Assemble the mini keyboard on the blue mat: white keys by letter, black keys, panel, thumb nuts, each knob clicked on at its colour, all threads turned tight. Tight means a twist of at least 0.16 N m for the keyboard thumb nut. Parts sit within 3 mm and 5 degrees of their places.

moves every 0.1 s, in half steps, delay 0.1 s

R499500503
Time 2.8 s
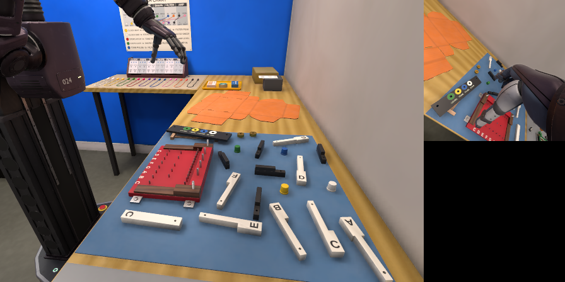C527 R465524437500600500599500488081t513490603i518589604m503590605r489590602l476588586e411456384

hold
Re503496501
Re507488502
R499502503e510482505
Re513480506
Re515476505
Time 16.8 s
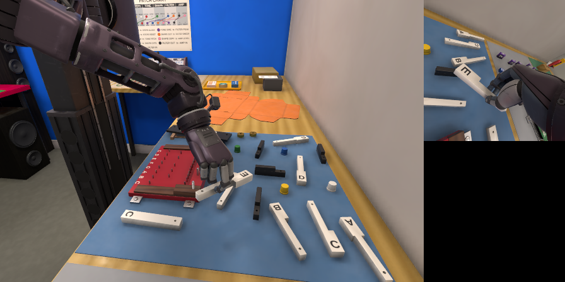C527 R501570343500600499569500428008t513529604i520549605m505549605r492535548l482534544e430493337

R484500547503430501500
R482500548503430501500r499501499l500501499
R482498548502432499500
R481498550500432500500
R479500551500432500500
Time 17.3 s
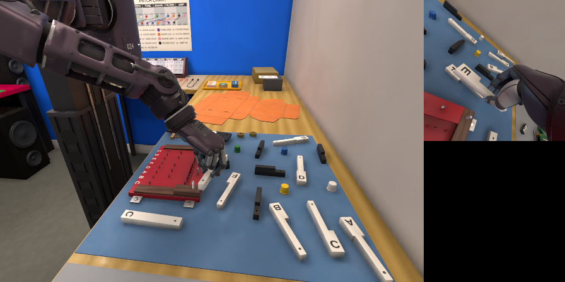C527 R497570355500600500598500480008t513529604i520549605m505549605r491535547l482535543e420493336

R478500554500432500500
R478500554502430499500
R476500554501430502500
R473500553501430502500
R472500556501430502500
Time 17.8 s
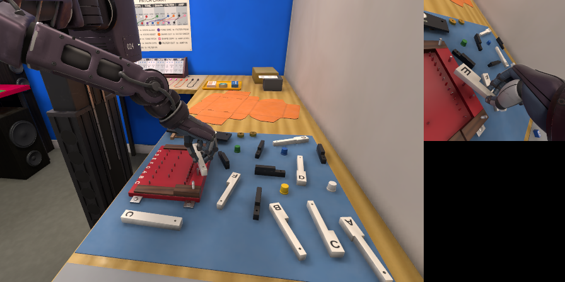C527 R491570368499600500592501538008t513529604i520549605m505549605r491535547l482535543e417493336

R473500558502430499500
R471500558500430500500
R469500559500430500500
R467500560501430502500
R466502562501430502500
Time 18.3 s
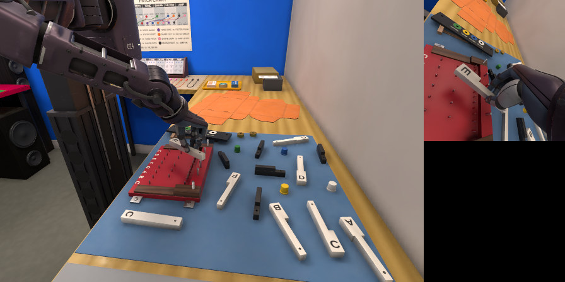C527 R483570382499600500555501584008t513529604i520549605m505549605r491535547l482535543e422493336

R465512560500432500500
R466526556502436499500
R477542539501456502500
R489546521501478502500
R497532508500492500500
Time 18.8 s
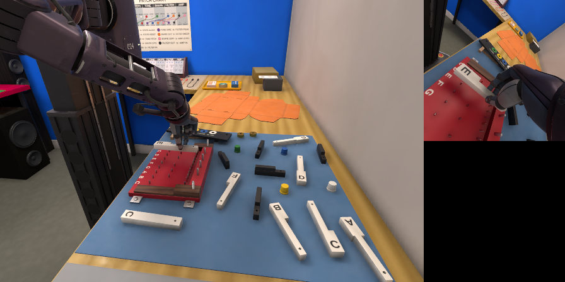C527 R477578393499600500514500599008t513529604i520549605m505549605r491535547l482535543e433496338

hold
hold
hold
R499502503501498497500
R500508504500496494500
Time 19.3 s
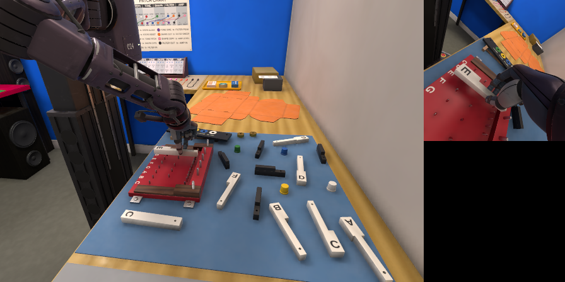C527 R476580393500600500512500599008t513529604i520549605m505549605r491535547l482535543e434497338

R499510503500496496500
R499512503
R501512502
R501512502i498491497m500492497r500501500
R501512502
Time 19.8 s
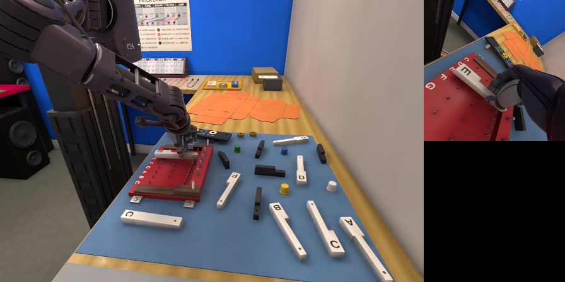C527 R477583393502600500510499599008t513529604i520549605m505549606r491536547l482535543e435498339

R499514503
R499510503
hold
hold
hold
Rt500508497i499496498m500496498
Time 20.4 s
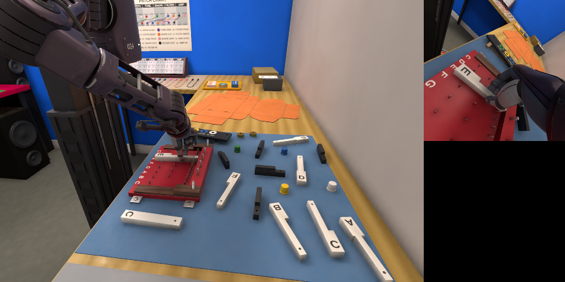C527 R477585393502600500511499599008t513529604i520549605m505549606r491536547l482535543e435499339

R501498502t501500500i500500501m500499500
Rt500498500i500502500m500502500
R501496502t500496500i500504500m500504500
R499494503t500496500i500505500m500505500
R499490503t500498500i500504500m500505500r500500501l500500501
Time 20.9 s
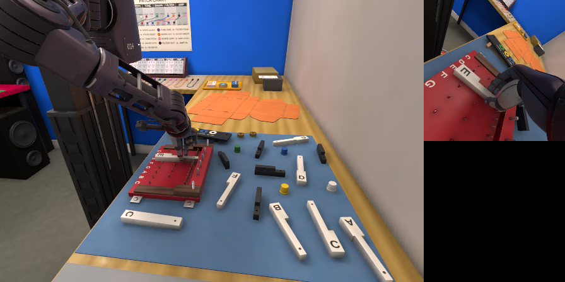C527 R477584393502600500511499599016t513524605i520553606m505553606r491536547l482535543e435499339

R499484503m500503500r500498503l500499503
R500476500r500499502l500499502
R505468496500510500500m500500499r500499505l500498504
R511466489500520500500l500500503
R521470477500536500500
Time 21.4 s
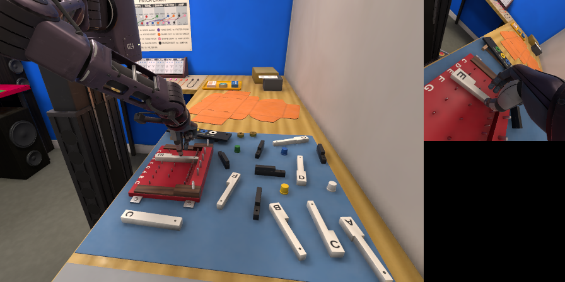C527 R478578392502600500517499599019t513524605i520555606m505555605r491534552l481533547e431497338

R529476470500550500500r500500502l501500501
R535484463500560500500l501500501
R534490461500564500500
R536496460500566500500r500500501l500500501
R536498460502564499500
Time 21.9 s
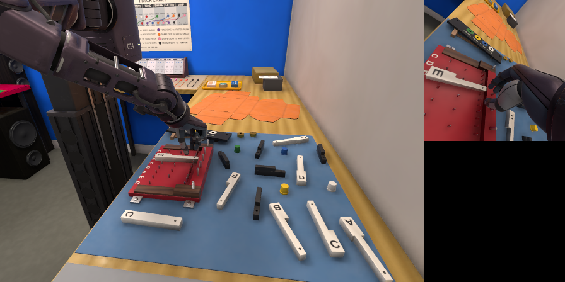C527 R486574383501600500561499579019t513524605i520555606m505555605r491534554l482534549e424495337

R536498460502564499500
R536498460500564500500r500499501l500499501
R537498462500566500500
R536500460500566500500
R536500460500564500500
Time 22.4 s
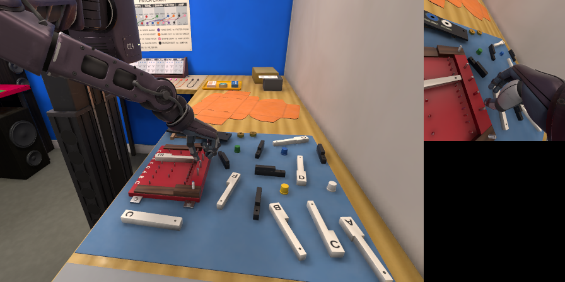C527 R495574372501600500594499535019t513524605i520555606m505555605r492534556l482533550e423495337

R536500460500564500500
R536502460500564500500
R536506460500566500500
R537510462500564500500
R534514465499560498500
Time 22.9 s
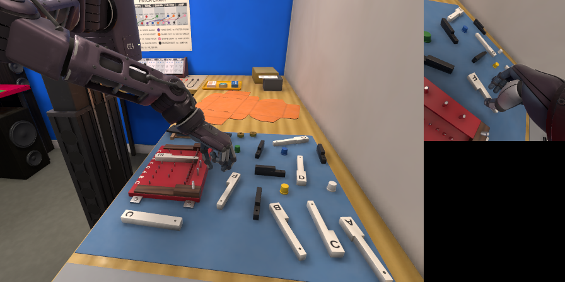C527 R504576362501600500598499481019t513524605i520555606m505555605r492534556l482533550e429499338

R526522473499546498500
R515526483500530500500
R508518493500516500500
R502508499
Re504496500
